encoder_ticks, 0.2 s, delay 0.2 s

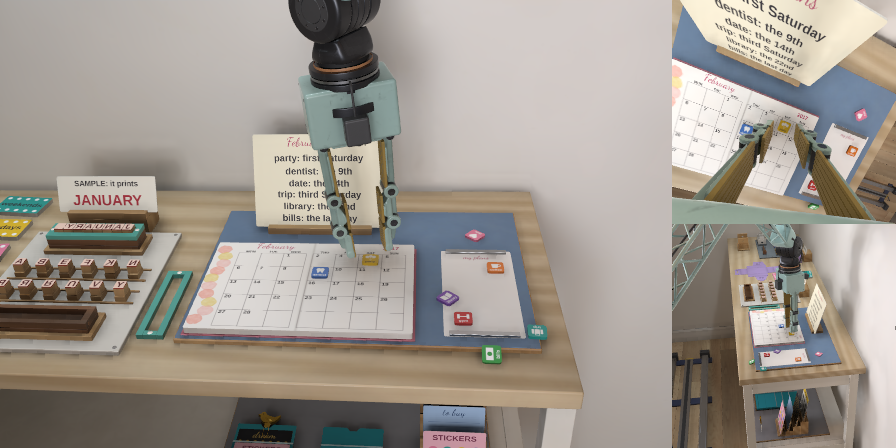R joints -30 55 81 -4 48 41, 813 431 66, -3 -8 -100, -15 -99 8, 42. Torso joints 149. Base. Camera -29 703 622, 83 -22 -52, -29 -96 -5
1707,2675,2971,2001,2591,2519,42,149,0,0,2048

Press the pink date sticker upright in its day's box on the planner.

1793,2636,3071,2022,2504,2172,44,149,0,0,2048
